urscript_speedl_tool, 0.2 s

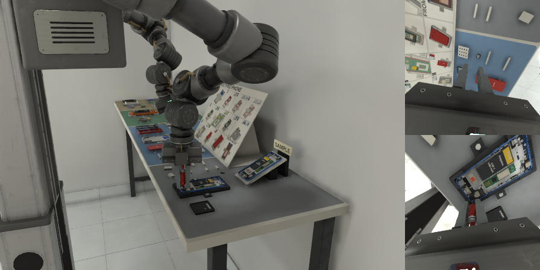R -58 390 802, 0 100 0, 100 0 1, 15. L -95 298 1141, 32 94 15, -90 35 -26, 22. Base. Camera 430, 0 29 96, 100 0 0

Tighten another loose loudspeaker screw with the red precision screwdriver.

speedl(in_tool([-0.001, -0.001, 0.002, 0.00, -0.01, 2.21]), a=5) # right
rq_move(254) # right
speedl(in_tool([0.000, 0.000, 0.000, 0.00, 0.00, 0.00]), a=5) # left
rq_move(204) # left
set_base([0.000, 0.000, 0.00])
